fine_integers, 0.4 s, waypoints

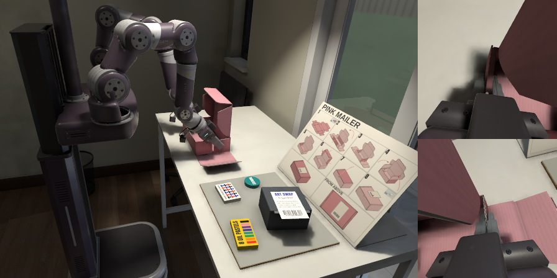R 463 -117 861, 69 -2 -72, -4 -100 -1, 6. L 457 105 845, 58 -3 -81, -4 -100 0, 17. Base. Camera 64 -1096 1433, 30 84 -46, 95 -32 4
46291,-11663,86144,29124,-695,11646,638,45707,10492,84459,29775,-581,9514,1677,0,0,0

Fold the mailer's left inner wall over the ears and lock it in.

46168,-11418,85345,29233,-464,11269,0,46150,10555,84659,29526,-846,10136,0,-28,-4,0
